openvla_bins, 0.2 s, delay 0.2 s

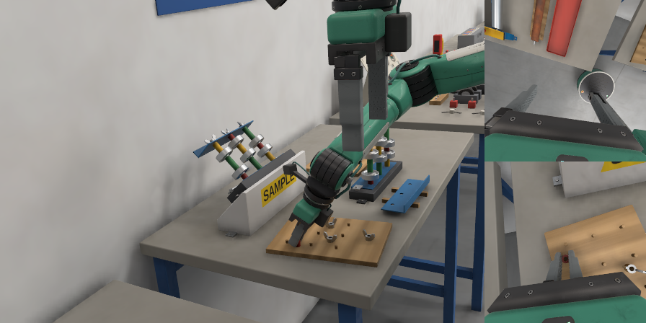R 127 181 1231, -30 79 53, 53 -32 79, 14. L 136 -42 573, 10 94 32, 43 -33 84, 110. Base. Camera 611, -10 -94 -32

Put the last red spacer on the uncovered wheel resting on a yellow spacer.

127 121 126 128 128 128 0 128 128 128 128 128 128 255 128 128 128
